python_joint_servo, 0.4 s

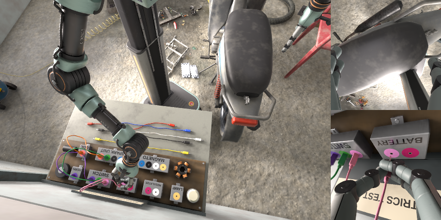R joints -19 37 88 -5 -75 -7, 298 -608 83, -2 -65 -76, 94 24 -23, 0, tips 0 -6 144, 12 -1 144, -12 14 148. L joints 19 16 94 16 -112 91, 502 326 221, 0 0 -100, 0 -100 0, 126, tips 0 75 145, 12 -74 147, -12 -74 147. Torso joints 917. Base. Camera 501 -447 844, -32 24 -91, 76 64 -10
right.servo_j([-0.332, 0.647, 1.535, -0.087, -1.304, -0.114])
right.gripper.move(0.000)
right.move_thumb(0.000, -0.006, 0.144)
right.move_index(0.012, -0.001, 0.144)
right.move_middle(-0.012, 0.014, 0.148)
left.servo_j([0.325, 0.272, 1.636, 0.280, -1.958, 1.590])
left.gripper.move(0.126)
left.move_thumb(0.000, 0.075, 0.145)
left.move_index(0.012, -0.074, 0.147)
left.move_middle(-0.012, -0.074, 0.147)
torso.move(0.917)
base.move(0.000, 0.000, 0.000)

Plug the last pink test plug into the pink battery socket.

right.servo_j([-0.317, 0.624, 1.498, -0.108, -1.278, -0.120])
right.move_thumb(0.000, 0.004, 0.139)
right.move_index(0.012, -0.005, 0.142)
right.move_middle(-0.012, -0.003, 0.141)
